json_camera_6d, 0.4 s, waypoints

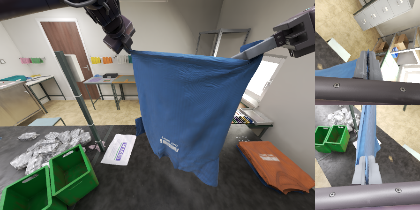R 193 -111 254, -66 27 70, 56 -45 70, 3. L -130 -248 473, 5 0 100, 61 -79 -3, 3. Base. Head 0 32. Camera 830, 0 -85 -53
{"right": {"position": [0.193, -0.111, 0.254], "rotation": [-0.501, -0.853, -0.145, 0.559, -0.447, 0.698], "gripper": 0.003}, "left": {"position": [-0.130, -0.248, 0.473], "rotation": [-0.788, -0.614, 0.045, 0.613, -0.789, -0.029], "gripper": 0.003}, "base": [0.000, 0.000, 0.000], "head": [0.001, 0.560]}

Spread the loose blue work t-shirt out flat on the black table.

{"right": {"position": [0.178, -0.107, 0.247], "rotation": [-0.524, -0.836, -0.163, 0.508, -0.461, 0.728], "gripper": 0.000}, "left": {"position": [-0.103, -0.266, 0.507], "rotation": [-0.688, -0.726, -0.002, 0.725, -0.686, -0.067], "gripper": 0.000}, "base": [0.000, 0.000, 0.000], "head": [0.001, 0.562]}
